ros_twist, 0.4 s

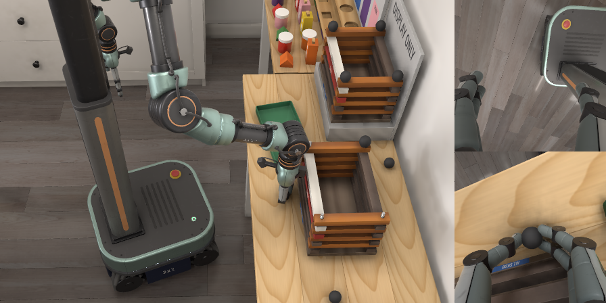R 309 -485 822, 0 0 -100, 59 81 0, 18, tips 0 -17 144, 12 18 146, -12 18 146. L 0 300 677, 0 0 -100, 0 -100 0, 126, tips 0 75 145, 12 -74 147, -12 -74 147. Base. Camera -159 -1225 2044, 24 59 -77, 93 -36 1

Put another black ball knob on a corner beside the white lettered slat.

right_twist: {linear: {x: 0.000, y: -0.002, z: 0.047}, angular: {x: 0.00, y: 0.00, z: 0.32}}
right_gripper: {position: 0.003}
right_thumb: {thumb_x: 0.000, thumb_y: 0.000, thumb_z: 0.000}
right_index: {index_x: 0.000, index_y: 0.000, index_z: 0.000}
right_middle: {middle_x: 0.000, middle_y: 0.000, middle_z: 0.000}
left_twist: {linear: {x: 0.000, y: 0.000, z: 0.000}, angular: {x: 0.00, y: 0.00, z: 0.00}}
left_gripper: {position: 0.126}
left_thumb: {thumb_x: 0.000, thumb_y: 0.000, thumb_z: 0.000}
left_index: {index_x: 0.000, index_y: 0.000, index_z: 0.000}
left_middle: {middle_x: 0.000, middle_y: 0.000, middle_z: 0.000}
cmd_vel: {linear: {x: 0.000, y: 0.000}, angular: {z: 0.000}}
